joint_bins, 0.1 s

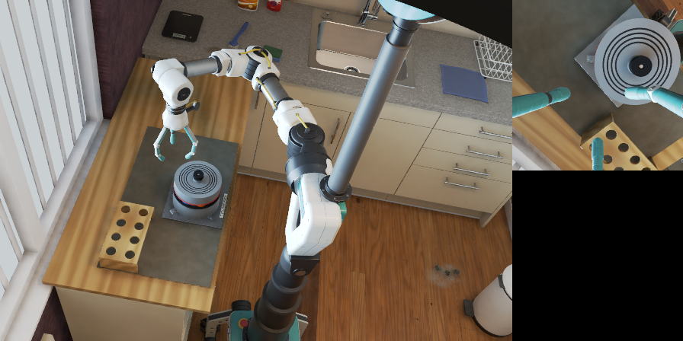R joints 83 74 -70 111 -87 103 117, 413 -336 255, 0 0 -100, -16 99 0, 79, tips 0 -46 200, 40 23 199, -40 23 200. Torso joints 484. Base. Camera 387 828 1610, -14 -62 -77, -99 5 14

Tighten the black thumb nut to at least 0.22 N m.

done
